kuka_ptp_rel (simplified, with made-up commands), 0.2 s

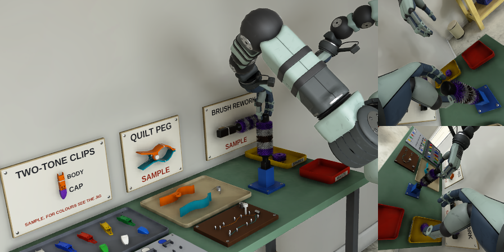R joints 166 36 14 109 9 -42 -67, 465 -204 275, 0 0 -100, 51 86 0, 58, tips 12 4 105, 20 74 106, 5 74 106, -9 34 56. L joints 140 12 37 93 1 -36 -58, 505 -9 231, 0 0 -100, -25 97 0, 37, tips 13 -15 104, 20 -64 105, 5 -65 105, -8 -34 56. Torso joints 657. Base. Camera -406 1071 641, 72 -62 -29, -67 -74 -8

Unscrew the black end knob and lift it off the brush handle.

R: PTP_REL {A1 -0.06, A2 0.01, A3 0.00, A4 -0.06, A5 -0.01, A6 -0.02, A7 -0.03}
R: GRIP(58.3)
L: PTP_REL {A1 0.06, A2 -0.06, A3 0.07, A4 0.08, A5 0.02, A6 0.05, A7 0.11}
L: GRIP(36.9)
